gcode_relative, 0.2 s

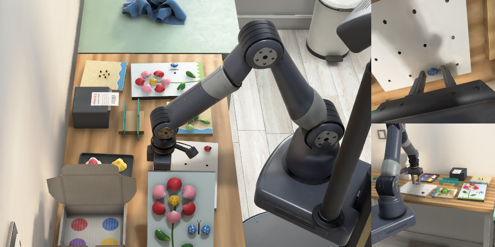R 407 275 831, 1 0 -100, -48 88 -1, 40. Camera -189 1253 2230, 33 -61 -72, -86 -51 4

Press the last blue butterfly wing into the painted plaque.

G91 G1 X-0.4 Y0.1 Z-1.0
